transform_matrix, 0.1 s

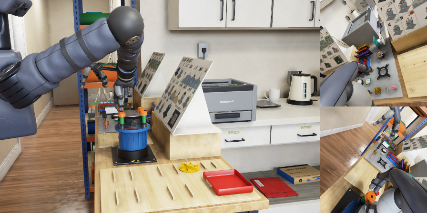R 451 -28 195, 1 4 -100, 27 96 4, 30, tips 15 24 124, 23 69 125, 6 69 125, -9 40 66, -21 39 60. L 471 305 240, 0 0 -100, -100 0 0, 96, tips 15 12 123, 21 -106 124, 4 -106 125, -13 -107 122, -28 -104 102. Base. Camera -62 -1149 446, 52 83 -20, 85 -53 -1
right matrix: -0.963 0.270 0.008 0.451 0.270 0.962 0.039 -0.028 0.003 0.040 -0.999 0.195; gripper: 0.030; thumb: 0.015 0.024 0.124; index: 0.023 0.069 0.125; middle: 0.006 0.069 0.125; ring: -0.009 0.040 0.066; little: -0.021 0.039 0.060
left matrix: 0.000 -1.000 -0.001 0.471 -1.000 0.000 0.000 0.305 0.000 0.001 -1.000 0.240; gripper: 0.096; thumb: 0.015 0.012 0.123; index: 0.021 -0.106 0.124; middle: 0.004 -0.106 0.125; ring: -0.013 -0.107 0.122; little: -0.028 -0.104 0.102
base: 0.000 0.000 0.000

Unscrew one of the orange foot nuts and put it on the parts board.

right matrix: -0.913 0.408 0.017 0.451 0.409 0.912 0.034 -0.027 -0.002 0.038 -0.999 0.196; ring: -0.010 0.040 0.065
